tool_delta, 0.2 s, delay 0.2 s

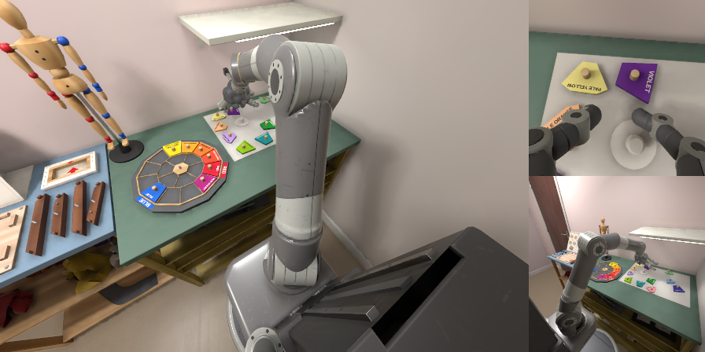R -157 472 783, -32 81 49, 84 0 55, 34, tips 0 -30 176, 30 124 157, 0 28 178, -30 122 159. Base. Camera 556, 0 79 61, 100 0 0

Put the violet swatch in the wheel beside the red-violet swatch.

R546522541479501527501t500500500i500500500m500501500r500503497 B500500500
